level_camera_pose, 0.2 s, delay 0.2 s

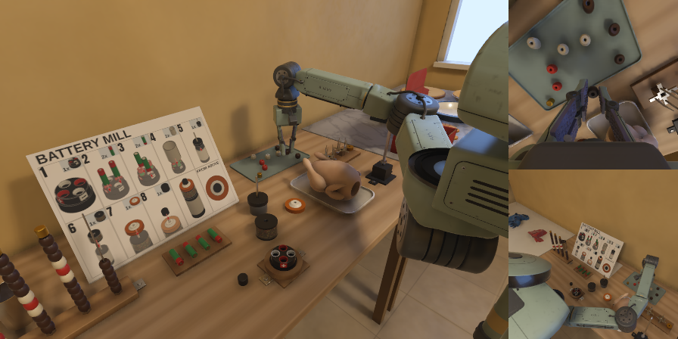R 90 434 887, 0 100 1, 99 0 12, 18. Base. Camera 510, -3 50 86, 100 5 0
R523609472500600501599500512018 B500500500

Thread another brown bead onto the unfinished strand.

R507600452499600502598500521015
